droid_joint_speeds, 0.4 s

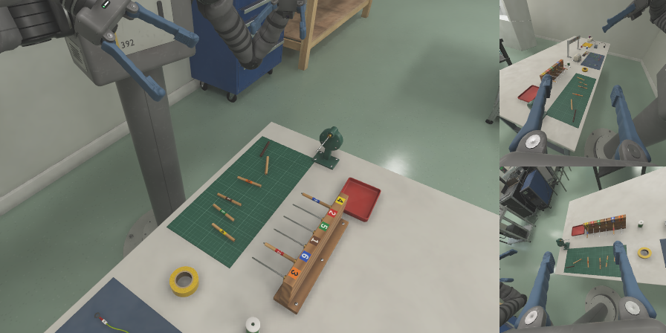R joints 108 61 -76 143 -119 73 52, 425 -91 407, 58 54 -61, 45 -84 -31, 124. L joints -7 30 60 142 -100 116 -65, 301 297 338, 52 -81 -26, -85 -53 -5, 124. Camera 937 -356 697, -54 48 -70, 65 76 2

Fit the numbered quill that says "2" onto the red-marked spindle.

[0.14, 0.09, -0.39, -0.11, 0.19, -0.46, -0.17, 0.32, 0.00, 0.00, 0.00, 0.00, 0.00, 0.00, 0.00, 0.00]
